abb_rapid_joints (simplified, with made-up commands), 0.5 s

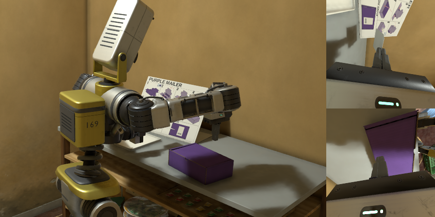R joints 101 22 -104 82 -79 81 -36, 500 -81 155, 1 1 -100, -100 -6 -1, 0. L joints 55 62 -116 133 -54 -94 24, 396 240 121, 100 10 0, 0 0 100, 0. Torso joints 428. Base. Camera -667 -1367 768, 55 79 -28, 83 -56 5
T_ROB_R: MoveAbsJ [101.3,21.7,-104.4,81.9,-78.6,80.8,-35.5], v10, fine, tool0;
T_ROB_R: g_MoveTo 0.0;
T_ROB_L: MoveAbsJ [54.9,61.7,-116.3,133.4,-54.2,-94.2,23.9], v10, fine, tool0;
T_ROB_L: g_MoveTo 0.0;
Set_torso [427.7];
Set_base [0.0,0.0,0.0];

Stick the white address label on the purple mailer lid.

T_ROB_R: MoveAbsJ [101.3,21.7,-104.4,82.0,-78.6,80.8,-35.5], v10, fine, tool0;
T_ROB_L: MoveAbsJ [44.0,36.9,-102.0,127.8,-51.8,-101.7,5.9], v300, fine, tool0;
Set_base [0.0,-0.1,0.0];
